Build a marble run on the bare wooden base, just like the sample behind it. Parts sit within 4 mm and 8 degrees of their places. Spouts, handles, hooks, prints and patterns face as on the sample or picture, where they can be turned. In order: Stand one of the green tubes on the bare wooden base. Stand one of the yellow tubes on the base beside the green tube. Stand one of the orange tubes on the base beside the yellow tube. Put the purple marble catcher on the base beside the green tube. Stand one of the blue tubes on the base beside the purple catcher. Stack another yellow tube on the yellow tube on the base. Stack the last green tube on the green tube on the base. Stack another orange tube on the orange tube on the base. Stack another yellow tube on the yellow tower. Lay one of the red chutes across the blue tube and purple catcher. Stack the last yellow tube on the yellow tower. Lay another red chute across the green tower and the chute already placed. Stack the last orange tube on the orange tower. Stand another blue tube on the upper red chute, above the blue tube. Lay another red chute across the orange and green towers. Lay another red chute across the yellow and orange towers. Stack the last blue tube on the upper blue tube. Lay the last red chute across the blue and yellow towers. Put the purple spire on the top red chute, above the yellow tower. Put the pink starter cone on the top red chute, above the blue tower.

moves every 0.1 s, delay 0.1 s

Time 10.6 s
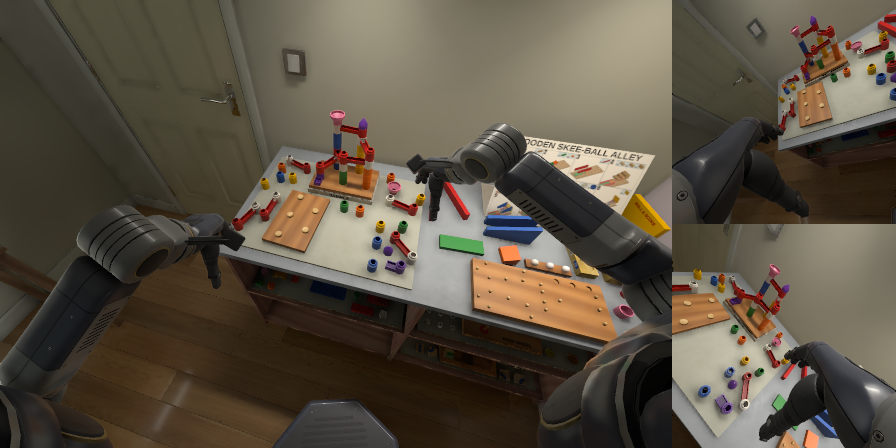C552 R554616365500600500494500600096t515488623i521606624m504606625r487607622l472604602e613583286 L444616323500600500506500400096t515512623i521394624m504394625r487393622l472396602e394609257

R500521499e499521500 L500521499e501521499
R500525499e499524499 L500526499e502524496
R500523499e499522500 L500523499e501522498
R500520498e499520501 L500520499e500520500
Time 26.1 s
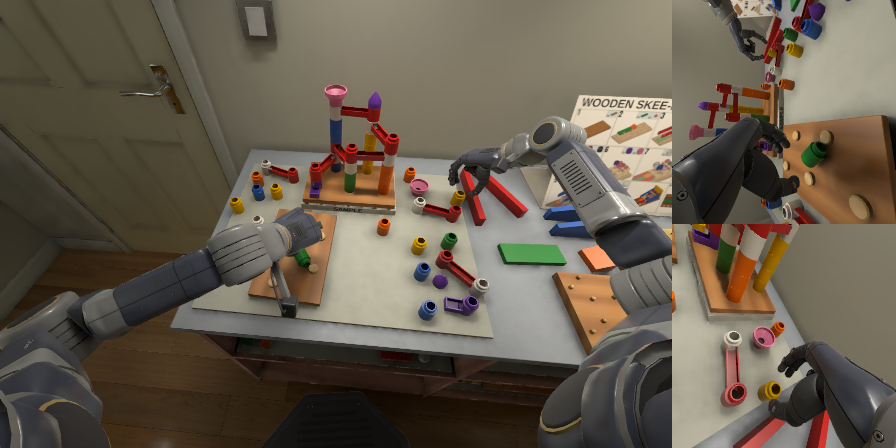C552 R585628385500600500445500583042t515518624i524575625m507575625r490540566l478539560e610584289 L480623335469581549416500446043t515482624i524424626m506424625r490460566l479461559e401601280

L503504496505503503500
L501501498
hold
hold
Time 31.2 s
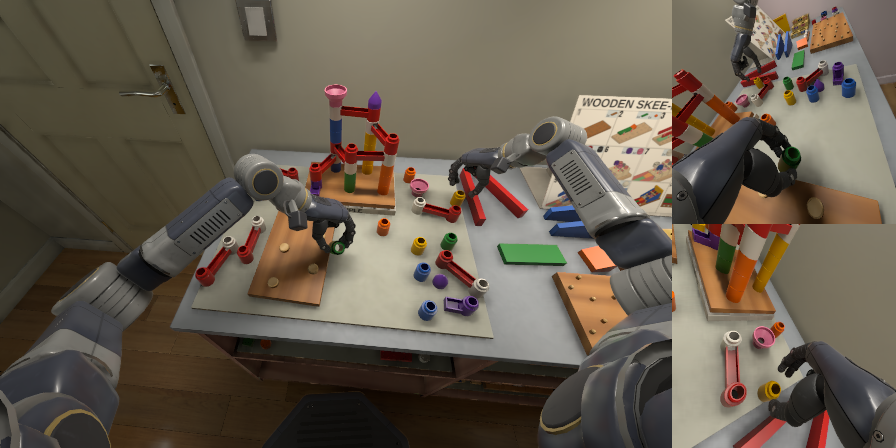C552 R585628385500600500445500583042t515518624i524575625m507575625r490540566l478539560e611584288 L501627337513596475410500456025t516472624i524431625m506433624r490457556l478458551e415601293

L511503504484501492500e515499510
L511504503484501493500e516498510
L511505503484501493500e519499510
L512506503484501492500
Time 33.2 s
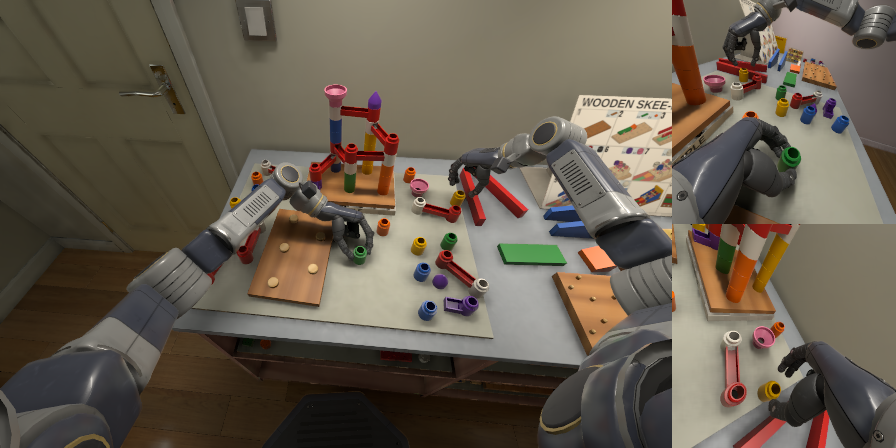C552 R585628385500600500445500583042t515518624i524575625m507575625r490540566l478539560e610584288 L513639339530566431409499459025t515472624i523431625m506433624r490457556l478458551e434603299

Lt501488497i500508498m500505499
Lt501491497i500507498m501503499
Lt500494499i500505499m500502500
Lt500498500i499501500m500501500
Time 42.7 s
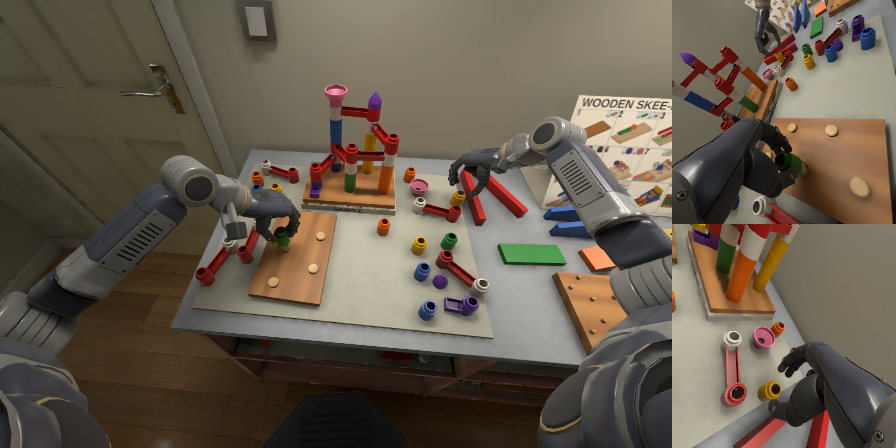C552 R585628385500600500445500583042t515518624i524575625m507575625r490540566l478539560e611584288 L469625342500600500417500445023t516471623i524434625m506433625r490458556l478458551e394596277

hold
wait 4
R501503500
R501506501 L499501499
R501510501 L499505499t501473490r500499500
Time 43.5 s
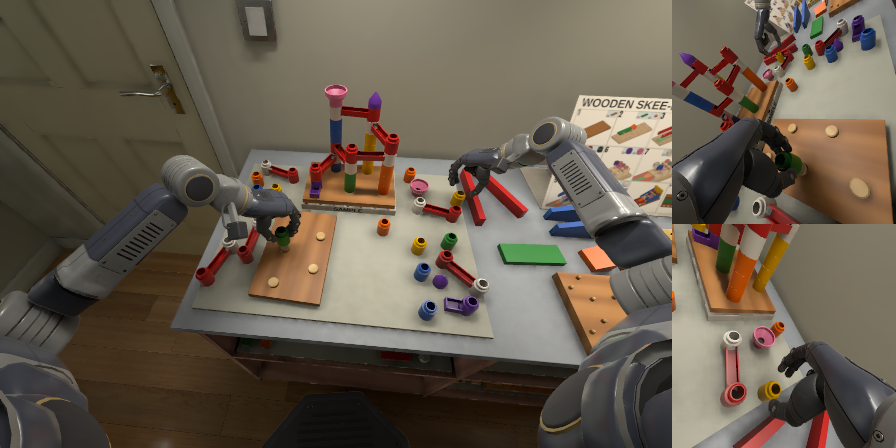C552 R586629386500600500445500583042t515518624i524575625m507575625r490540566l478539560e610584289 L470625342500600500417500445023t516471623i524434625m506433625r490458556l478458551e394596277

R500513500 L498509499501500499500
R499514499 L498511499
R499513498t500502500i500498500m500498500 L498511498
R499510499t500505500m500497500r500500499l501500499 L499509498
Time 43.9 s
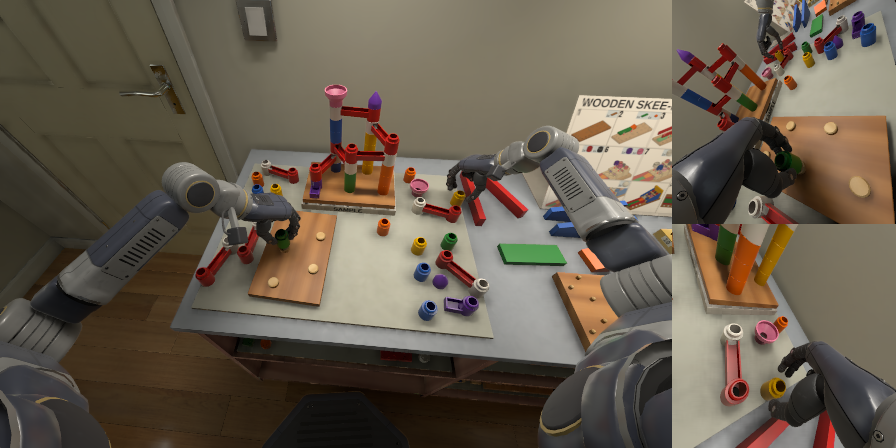C552 R586635386500600500445500583042t515518624i524575625m507575625r490540566l478539560e609587289 L469629342501600501417501445023t515471623i524434625m506432625r490457556l478458551e395599274

R500506499t500503500i500497500m500497500r500500499l501500500 L500508499
R500503499t500505500m500497500 L500508500
Rt501514497i499493499m500493498r500500498l500500498 L499509499
R499499499t500502500i500499500m500498500r500500501l500499500
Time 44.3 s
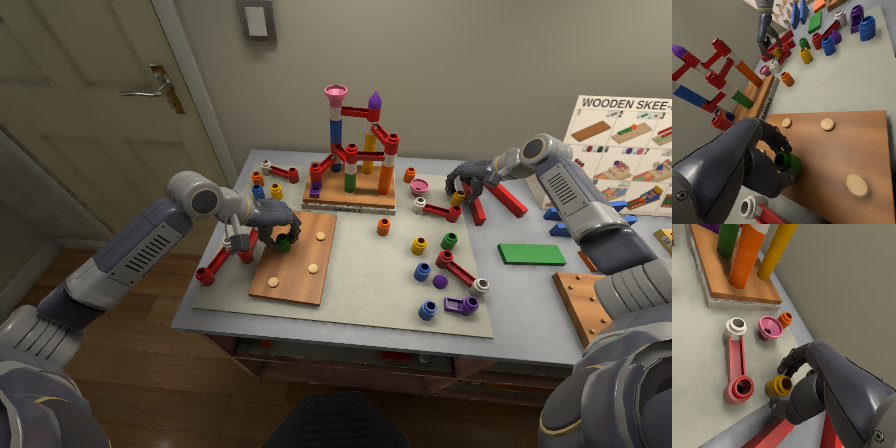C552 R586637386500600500445500583033t515524624i524572625m506571625r490540566l479539560e608589289 L469632342501600501417501445023t515471623i524435625m506432625r490457556l478458551e395601273

Rt500497501m500501501r500500501
Rt499498501i500501500m500499500l500500501
Rt500508498i500496499m500495498r500500498l500501499
Rt501517496i499492499m499492497r500500497l501500497
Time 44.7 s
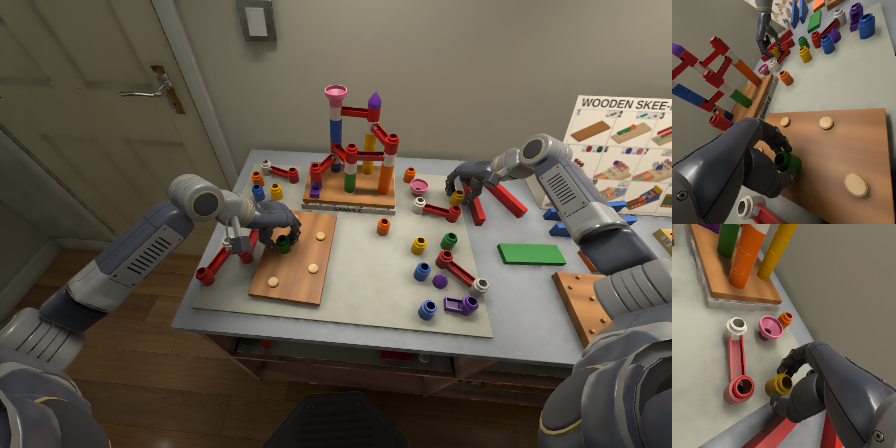C552 R586637386500600500445500583030t515525624i523571625m507569625r490540566l479539559e608589289 L469633342501600501417501445023t515471623i524435625m506432625r490457556l478458551e395601273

Rt500498501i500497501m500501501r500500501l500500501
Rt500505500i500499500m500497500r500500501l500500501
Rt501516495i499493498m500492497r500501499l500501499
Rt503526491i499490497m499488495r500500497
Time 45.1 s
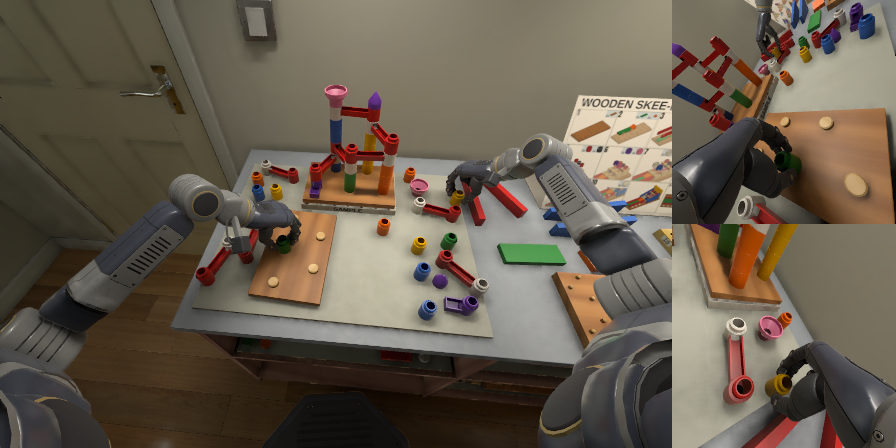C552 R586637386500600500445500583026t515527624i524569625m506568625r490540566l479539559e608588289 L469633342501600501417501445023t515471623i524435625m506432625r490457556l478458551e395601273

Rt502519494i499492498m500491497r500500497l501500497
Ri499491498m500490497r500500497l501500498
Rt501516495r500500497l501500498
Rt501514496i499492498m500491497r500500497l500500498
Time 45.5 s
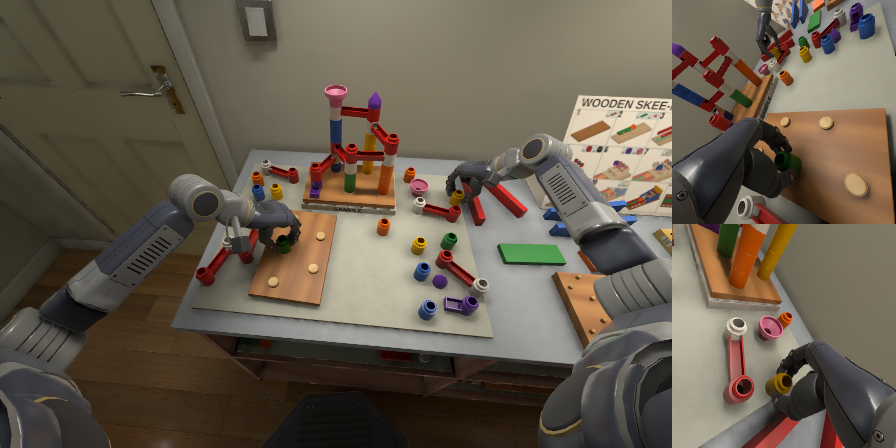C552 R586637386500600500445500583024t515529624i524568625m506568625r490540562l479540556e608588289 L469633342501600501417501445023t515471623i524435625m506432625r490457556l478458551e395601273

Rt501512497i499493499m500492498r500500497l500500498 L499503499
Ri499494499m500493498l500500498 L499505499
Rt501511497r500501497l500501498 L498508499499500501500
Rt500510497i499496498m500494498l500501498
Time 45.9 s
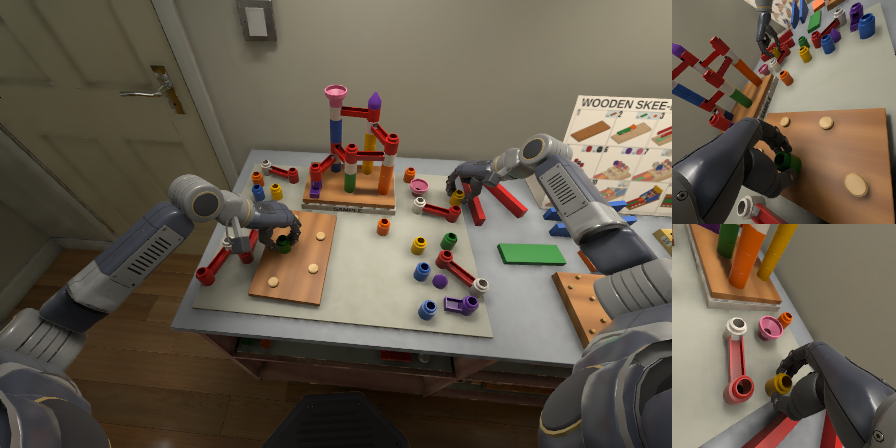C552 R586637386500600500445500583024t515529624i524568625m506567625r491540558l479540553e608588289 L469633342501600501417502445023t515471623i524435625m506432625r490457556l478458551e396601273

Rt500509498i499496499m500495499
Rt500508498i499497499r499501499l500501499
Rt501510497i499496499m500494498
Rr499502499 Lt503473490
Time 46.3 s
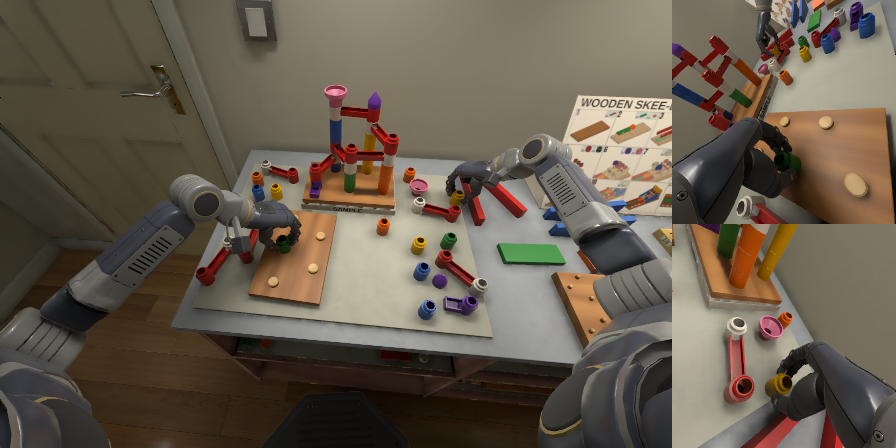C552 R586637386500600500445500583025t515528624i523568625m506568625r490542556l478541551e608589289 L469633343501600501417501445023t515471623i524435625m506433624r490457556l478458551e395601274

hold
R499498500t501515496i500493498m500492497r500501500 Lt502479493i498510497m500511496
R499488499t502524492i499489497m499488495r500500501 L499504499500500500500t501493498i499503499m500504499
R496476497t503529489i498486496m499486494 L499501499t500501500i500499500m500499500
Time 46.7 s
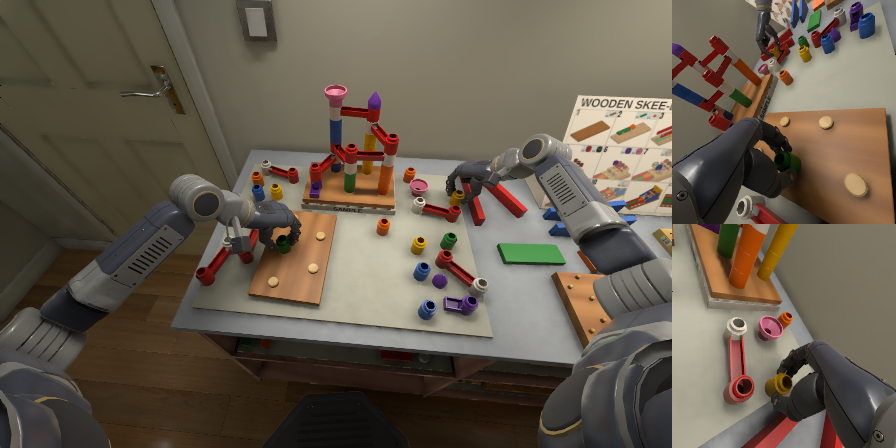C552 R586637386500600500445500583024t515528624i524568625m506567625r490543556l478542551e608588289 L469633343501600501417501445023t515471623i524434625m506432624r490457556l478458551e395601274

R483471490m499485494e509489495 L499500499t500502500i500498500m500498500
R468472482r500500499e510491491 L499499499t500503500i500497500m500497500
R458481475t502528489e508497490 L499498498t500503500i500496500m500496500
R454490472e505502491 L499495499t500508500i500492500m500493500r500502503l501502502
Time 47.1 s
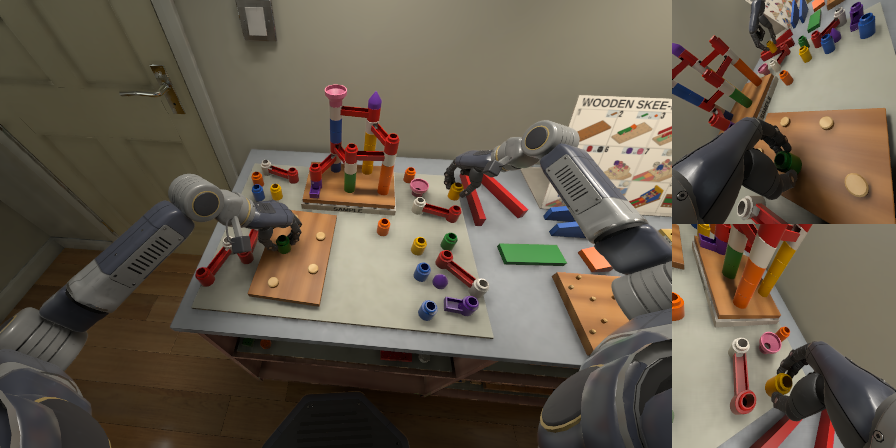C552 R577625381500600500445500583023t516529624i523568625m505567625r490543556l478542551e613585285 L469633342501600501417501445030t515475623i524431625m506430625r490457556l478458551e395601273

R452495472e502504494 L499487501501499500500t500507501i500495501m500496501r500501503l500501503
R452497472e499504498 L498480505500496500500r500502506l501502505
R452499472e497504501 L493481515500490500500i500499500l500501503
R452499472e496503505 L489487524500485500500l501502503
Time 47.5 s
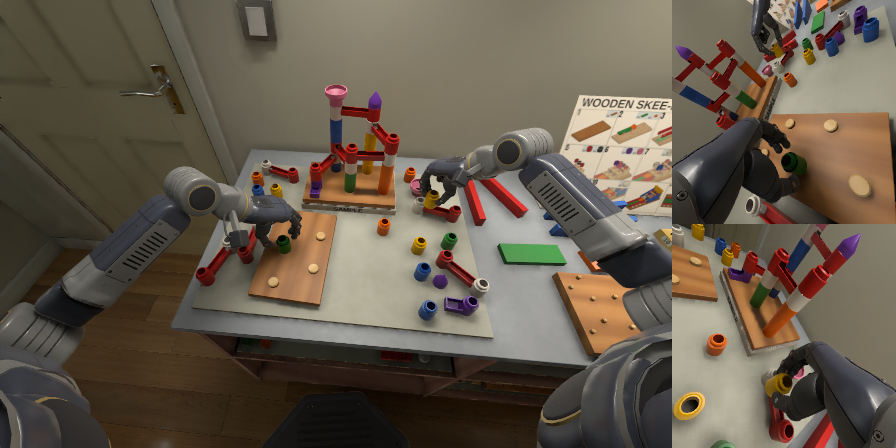C552 R556624369500600500445500583023t515530624i523568625m505567625r490543556l478542551e613587283 L468627344501600501419501441042t515482624i524425626m506425625r490459561l479460555e395597276

R451498472 L487493527500483499500r500500502l500501503e501491510
R451498472 L488496526500482500500r500500502
R452498472 L488498524501481500500r500500502
R452499471 L489499523501481500500r500500502l500500501
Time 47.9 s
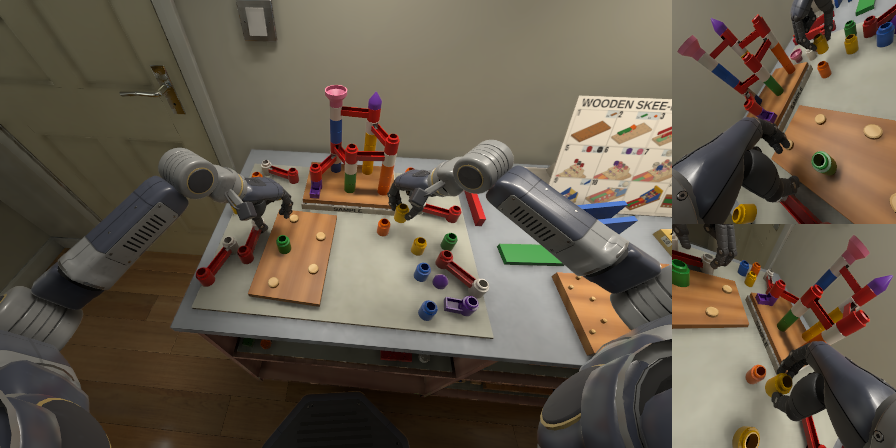C552 R535623356500600500445500583023t515530624i523568625m505567625r490543556l478542551e610588287 L463625356500600501437501422043t515482624i524425625m506425626r490459564l478461558e396595280

R452498472 L490499522500482500500
R452498472e477500526 L490500522500482500500
R452498472e474499528 L490500521500482500500
R453498472e470501527 L490500521500482501500
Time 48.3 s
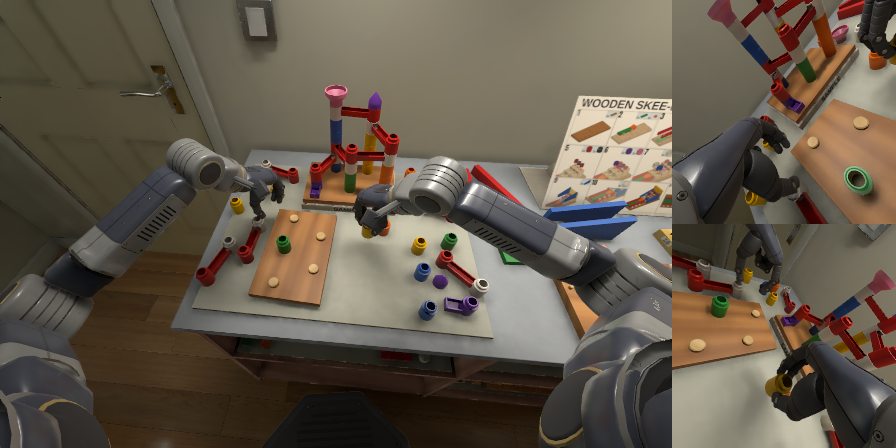C552 R514622344500600500445500583023t515530624i523568625m505567625r490543556l478542551e600589298 L458624366501600501462501408043t515482624i524425625m506425626r490459565l478461559e399593285

R454499473e465502526 L490500520501482501500
R457500474e463501524 L491500520501482500500
R463501478e466501520 L491500520500482500500
R470503482 L491500521500482500500
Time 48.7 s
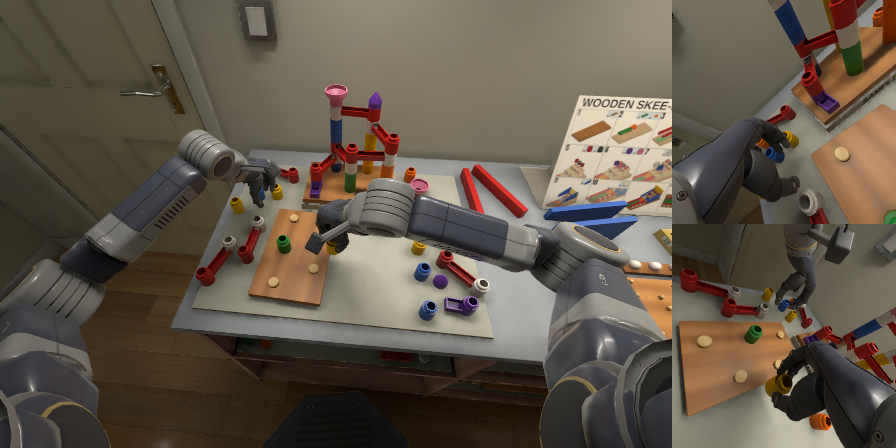C552 R495622333500600500445500583023t515530624i523568625m505567625r490543556l478542551e585589308 L454625375500600501488501401043t515482624i524425625m506425626r490459566l478461559e403591290

R481505488t501528489r500501500 L491499521500481500500
R490505493 L491499521500481500500e514490516
R497503497 L491500522500482501500e515489516
R499501498 L490500523501482501500e517490517
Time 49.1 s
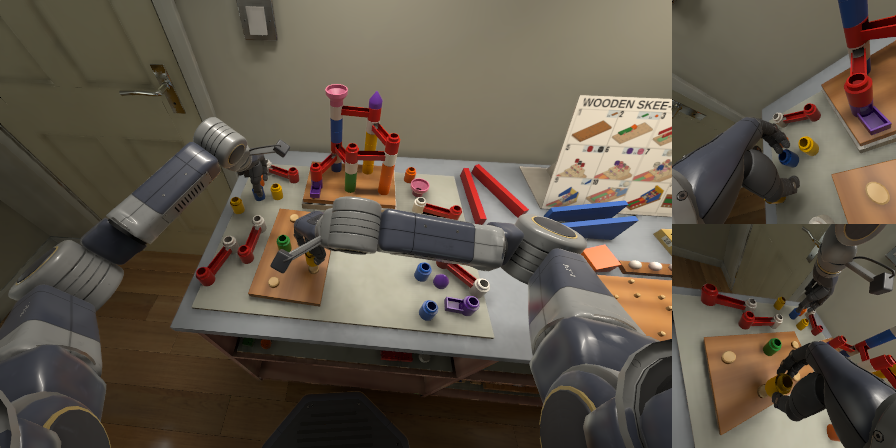C552 R488624328500600500445500583023t514530624i523568625m505567625r490543556l478542551e580591310 L449625385500600500516500401043t515482624i524425625m506425626r490459566l478461559e409588297

L490501524501482500500
L489501525500482500500
L488502524500483500500
L489504523501485501500
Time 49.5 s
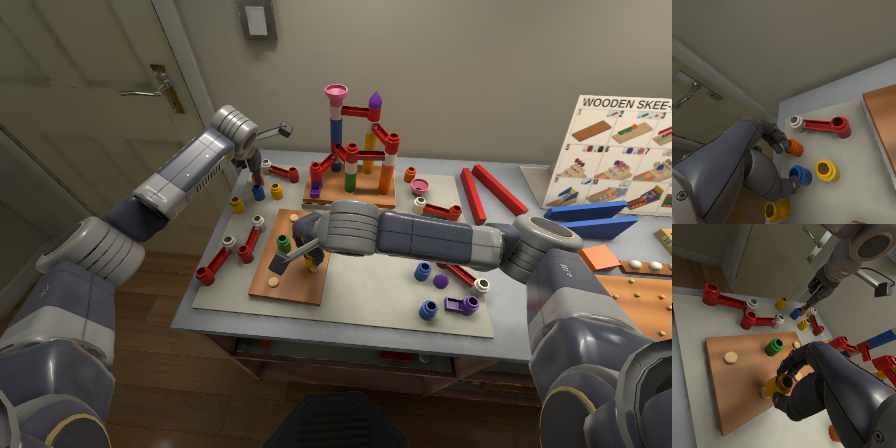C552 R487624328500600500445500583023t514530624i523568625m505567625r490543556l478542551e579590310 L444625396500600500542500409043t515482624i524425625m506425626r490459566l478461559e418583304

L493505516501489501500
L496504509500493500500
L498503503
L499501500
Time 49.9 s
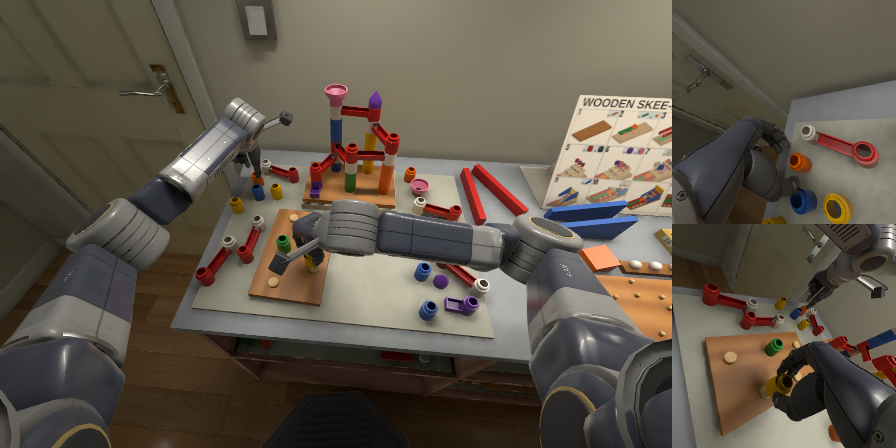C552 R487624328500600500445500583023t514530624i523568625m505567625r490543556l478542551e579590310 L441628403500600500555500417043t515482624i524425625m506425626r490459566l478461559e424581307

L500500499
hold
hold
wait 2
R501500499
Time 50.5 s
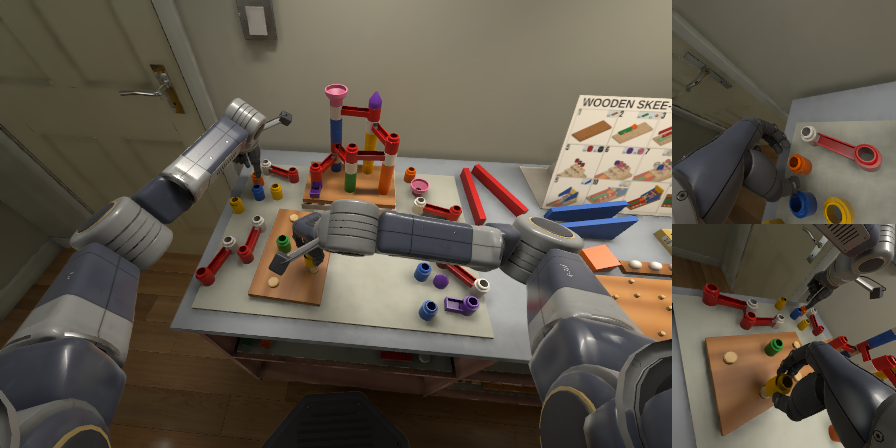C552 R488624328500600500445500583023t514530624i523568625m505567625r490543556l478542551e579591310 L441628403500600500555500417043t515482624i524425625m506425626r490459566l478461559e424581307

L501499498
R501500499
hold
hold
R501504498501501500500 L500503501
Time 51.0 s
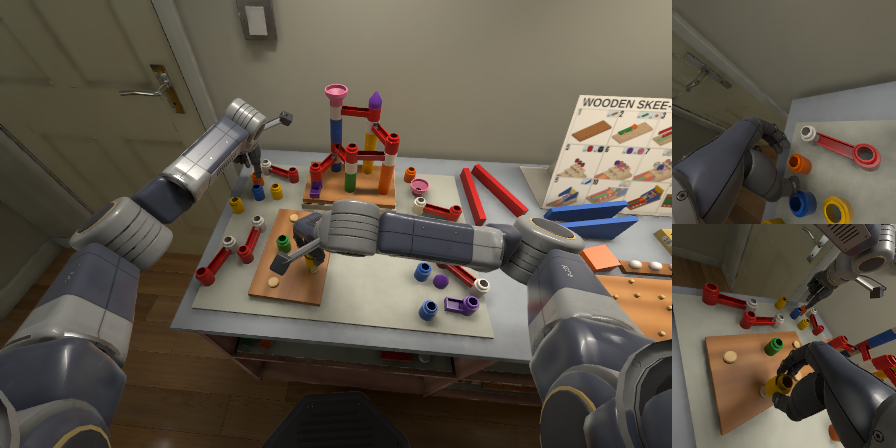C552 R488625328500600500445500583023t514530624i523568625m505567625r490543556l478542551e580591309 L441628403500600500555500417043t515482624i524425625m506425626r490459566l478461559e424581307

R501509498502501501500 L500506502
R501511498 L500510501
R501511498501499501500 L500512499
R501509498 L500513498
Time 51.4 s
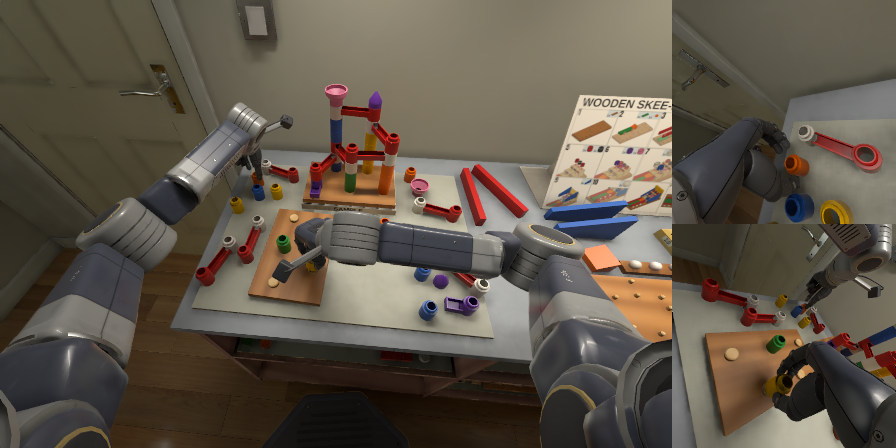C552 R488629328499600502445498583023t514530624i523568625m505567625r490543556l478542551e581594307 L441632404500600500555500417043t515482624i524425625m506425626r490459566l478461559e425583308

R501508498500500500500 L500512499501500500500t500497500i500502500m500502500
R500508499 L500510499t500494499m500503499
R500508499 L500507499t500497500i500502500m500504500
R501509499 Lt500496499m500503499
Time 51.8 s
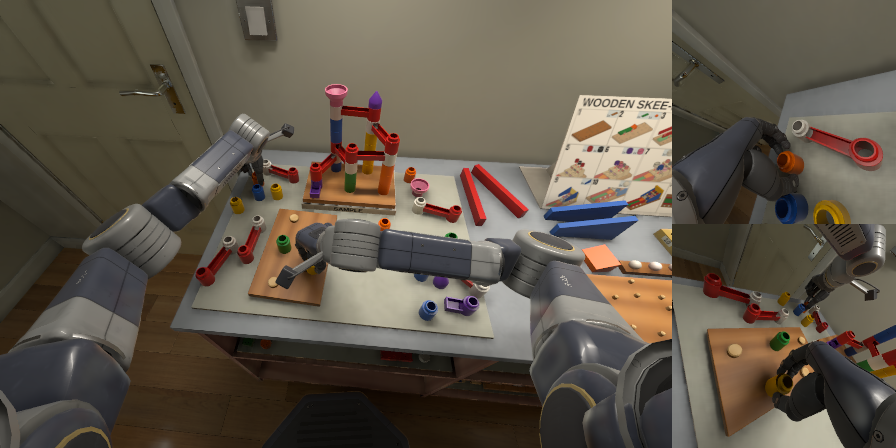C552 R488632328498600502445497583023t514530624i523568625m505567625r490543556l478542551e582596306 L441637404500600500555500417036t515478624i524426625m506428625r490459566l478461559e426585307

R502509499e502500498 Lt501487497i499506499m500507498r500500498l501499498
R502507499499500499500 Lt500499500i500501500m500501500r500500501l501500500
Lt500493499i500504499m500504499r500500499l500500499
Lt501486497i499507499m500508498r500500497l500499498
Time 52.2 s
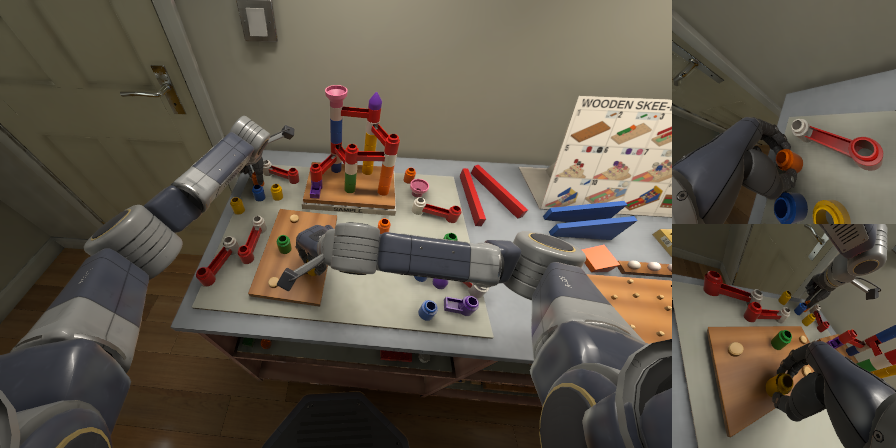C552 R488634328498600502445497583022t514530623i523568625m505567625r490543556l478542551e582596306 L441638404500600501555500417028t515473623i523429625m506431624r490459565l479461558e426585308

Lt502478493i499511497m500511496r500500497l501500497
Lt502481494i499510498m500510497r500500497l501499498
Lt502479493i499511498m500511497r500500497l500499498
Lm500511496l500500498
